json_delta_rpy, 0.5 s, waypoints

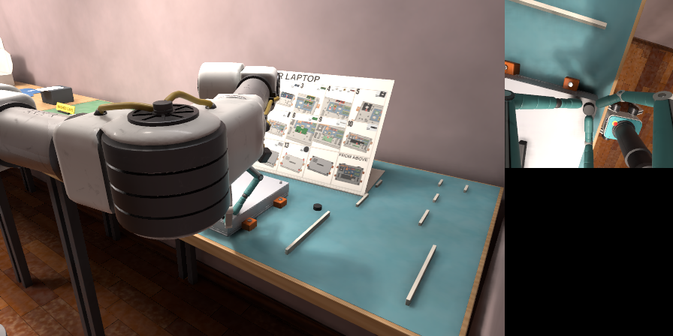R 395 -406 14, 0 0 -100, -95 30 0, 26, tips 0 -19 166, 17 10 167, -17 10 167. Base. Camera -113 -816 418, 76 52 -39, 56 -83 -1

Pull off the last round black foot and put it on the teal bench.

{"arm": {"position": {"x": -0.2, "y": 0.0, "z": -3.5}, "rotation": {"roll": 0.0, "pitch": 0.2, "yaw": 0.0}, "grip": 0.08, "thumb": {"thumb_x": 0.0, "thumb_y": 7.9, "thumb_z": 1.4}, "index": {"index_x": -3.7, "index_y": -2.0, "index_z": 0.4}, "middle": {"middle_x": 4.1, "middle_y": -1.9, "middle_z": 1.0}}, "base": {"forward": 0.1, "left": 0.5, "turn_left": 0.0}}
